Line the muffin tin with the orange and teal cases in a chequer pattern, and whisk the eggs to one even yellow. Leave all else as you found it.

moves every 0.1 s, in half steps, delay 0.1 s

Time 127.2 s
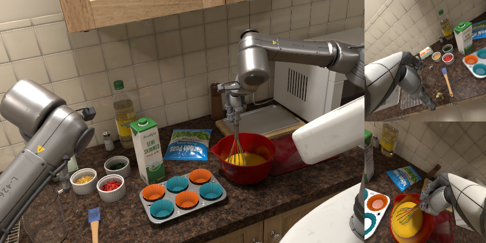C530 R525631477500600500481500598007t516538634i526559635m506564637r489544571e619591462 L422608394500600500551500414104t509510633i525388635m507387635r489387631e409601299

R592496543
R607494452
R564496385
R501496374
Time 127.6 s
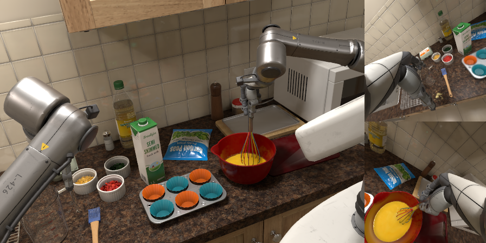C530 R543631477499600501481499598007t516538634i526559635m506564637r489544571e634592458 L424607394500600500551500414104t509510633i525388635m507387635r489387631e410600298

R427498442
R388500526
R415502596
R478500617
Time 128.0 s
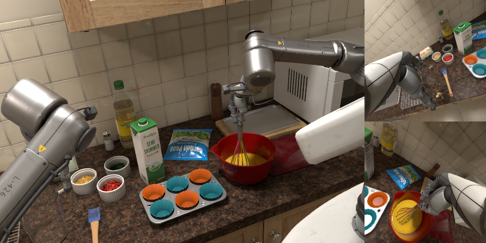C530 R525631478500600500481500598007t516538634i526559635m506564637r489544571e618592462 L422608394500600500551499414104t509510633i525388635m507387635r489387631e410601299

R566498570
R622496496
R610494422
R554496387
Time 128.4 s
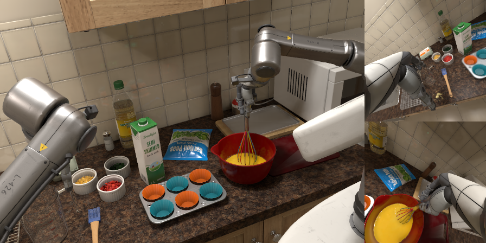C530 R541631484499600500481500598007t516538634i526559635m506564637r489544571e630593459 L424607394500600500551500414104t509510633i525388635m507387635r489387631e410600298

R458498420
R385500480
R377502550
R425500594
